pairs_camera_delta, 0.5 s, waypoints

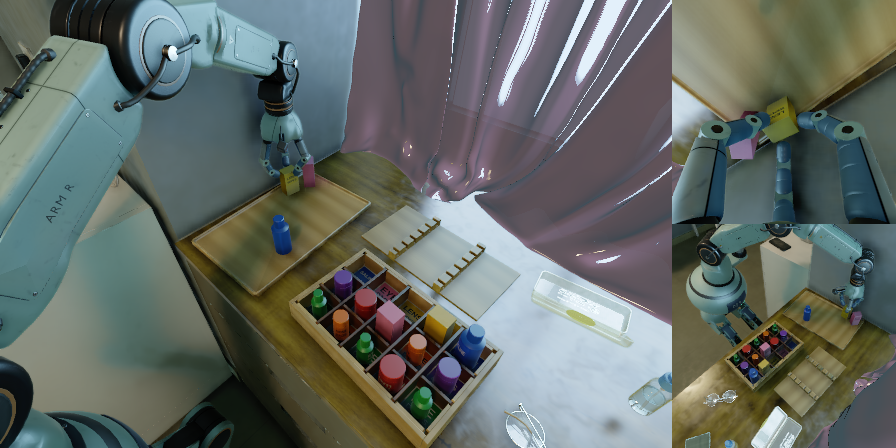R -120 -135 876, 0 71 70, -93 -26 27, 37, tips 0 -27 147, 23 13 147, -23 13 147. Base. Camera 573, -3 -73 -68

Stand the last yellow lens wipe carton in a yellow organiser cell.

position x=+0 y=+5 z=+5 rotation rx=+0.1 ry=+0.0 rz=+0.0 grip=-26 thumb thumb_x=+0 thumb_y=+10 thumb_z=-3 index index_x=-12 index_y=-7 index_z=-4 middle middle_x=+12 middle_y=-7 middle_z=-4 | base forward=+0 left=+0 turn_left=+0.0
